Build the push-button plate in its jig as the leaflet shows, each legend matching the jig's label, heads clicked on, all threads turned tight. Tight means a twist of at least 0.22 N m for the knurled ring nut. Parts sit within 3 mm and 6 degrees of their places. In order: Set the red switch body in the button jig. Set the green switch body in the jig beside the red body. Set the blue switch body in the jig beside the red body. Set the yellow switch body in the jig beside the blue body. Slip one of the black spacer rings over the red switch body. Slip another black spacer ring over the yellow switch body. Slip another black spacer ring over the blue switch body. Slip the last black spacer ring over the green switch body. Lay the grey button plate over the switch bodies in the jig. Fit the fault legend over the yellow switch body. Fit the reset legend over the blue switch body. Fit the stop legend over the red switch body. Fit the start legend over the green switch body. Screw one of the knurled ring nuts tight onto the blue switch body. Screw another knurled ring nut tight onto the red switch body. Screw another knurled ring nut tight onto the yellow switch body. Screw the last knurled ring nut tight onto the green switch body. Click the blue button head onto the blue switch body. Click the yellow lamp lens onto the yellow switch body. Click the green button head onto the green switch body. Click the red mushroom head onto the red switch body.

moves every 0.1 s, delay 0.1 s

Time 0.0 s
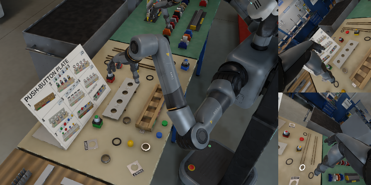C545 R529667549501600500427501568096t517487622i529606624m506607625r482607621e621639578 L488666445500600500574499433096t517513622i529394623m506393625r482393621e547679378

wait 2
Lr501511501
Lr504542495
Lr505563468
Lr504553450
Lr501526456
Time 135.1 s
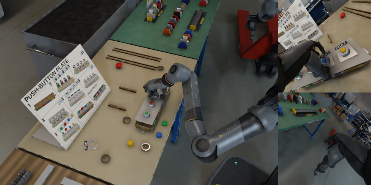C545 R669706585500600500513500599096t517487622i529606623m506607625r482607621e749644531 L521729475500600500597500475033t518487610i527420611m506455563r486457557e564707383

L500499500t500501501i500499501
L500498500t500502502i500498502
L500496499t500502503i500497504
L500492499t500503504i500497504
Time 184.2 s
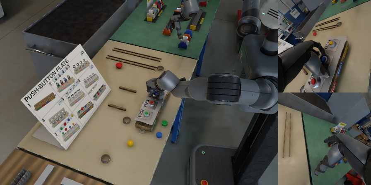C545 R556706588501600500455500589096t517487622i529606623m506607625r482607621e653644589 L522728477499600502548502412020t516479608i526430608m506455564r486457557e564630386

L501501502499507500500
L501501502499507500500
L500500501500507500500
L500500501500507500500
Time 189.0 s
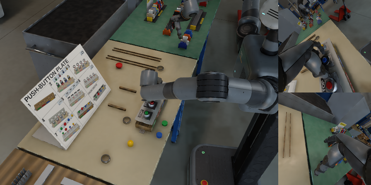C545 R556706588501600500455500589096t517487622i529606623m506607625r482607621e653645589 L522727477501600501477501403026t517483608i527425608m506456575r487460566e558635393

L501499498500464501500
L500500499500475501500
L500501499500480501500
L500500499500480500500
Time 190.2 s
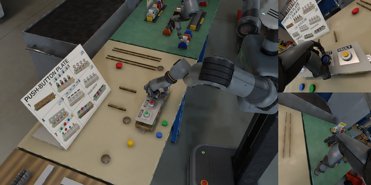C545 R556706588501600500455500589096t517487622i529606623m506607625r482607621e653645589 L523727475499600501600501508026t517483608i527425608m506456575r487460566e561626401

L503499502499444500500
L503499503499443501500e494509547
L502500502500444500500e497510543
L501501503500454500500
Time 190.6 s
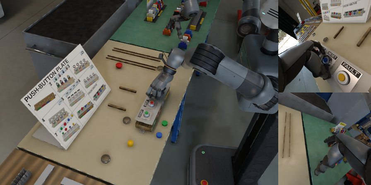C545 R556706589500600500455500589096t517487622i529606623m506607625r482607621e653645589 L524727475499600499560501580026t517483608i527425608m506456575r487460566e558628420

L501502503500467500500
L501502502500482500500
L500502500500493500500
L500500500
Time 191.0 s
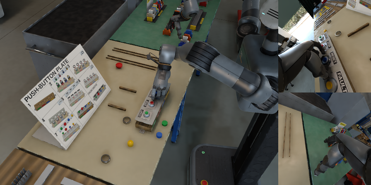C545 R556706588501600500455500589096t517487622i529606623m506607625r482607621e653645589 L525727476500600499523501597026t517483608i527425608m506456575r487460566e556632429

hold
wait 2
L500500500500501500500t500495500i500504500
L500500500500502500500
L500500500500504500500t500497500i500504500
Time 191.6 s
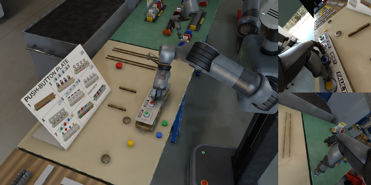C545 R556706588500600500455500589096t517487622i529606623m506607625r482607621e653645589 L525727476500600499523501597025t518482608i527425608m506456575r487460566e556633429

L500500499500508500500t500501500i500500501
L499500499500516500500t500498499i500503499m500500499r500500499
L499500498500526500500t500493498i499507497m500500497r500500497e504489489
L499500498500539499500t500490498i499509497
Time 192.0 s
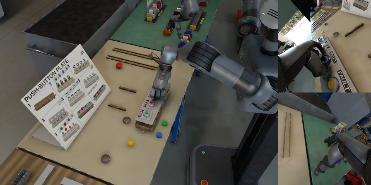C545 R556706588500600500455500589096t517487622i529606623m506607625r482607621e653645589 L524727476499600499536501593023t518481608i526428609m506456574r487460566e557631428

L499500498500550499500m500500497r500500497
L498500498500555500500t501490498i499509498m500500497r500500497e507487461
L498500498501556500500t501490498i499509497m500500497
L498500499501556499500m500500497r500500497e508497450
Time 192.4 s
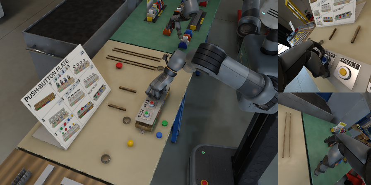C545 R556706589500600500455500589096t517487622i529606623m506607625r482607621e653645589 L523727476499600499587501550020t517479607i526430608m506456571r487460562e559626416

L498501500500556499500t501490497m500500497r500500497
L499501501501557500500e506515444
L498501501501557500500m500500497r500499498
L498501501501556500500e510502475
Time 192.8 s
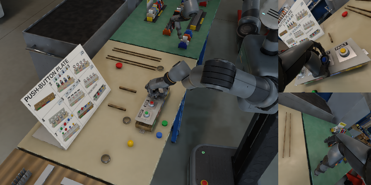C545 R556706588500600500455500589096t517487622i529606623m506607625r482607621e653645589 L522727476499600500595501469020t517479608i526430609m506456567r487460559e562628394

L498501501500555499500
L498500502500546499500m500499498r500499499
L498499502501536500500
L498499502501531500500e496496517
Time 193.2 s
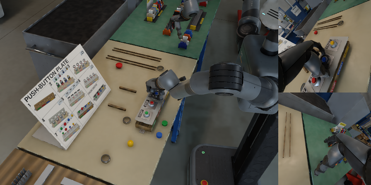C545 R556706588500600500455500589096t517487622i529606623m506607625r482607621e653645589 L522727477500600501547501412020t517478607i526429608m506456565r487459558e566623393

L499499502501534500500e489509510
L500500501500544499500e482520509
L500500503500553499500e476531509
L501500503499556500500e473541510
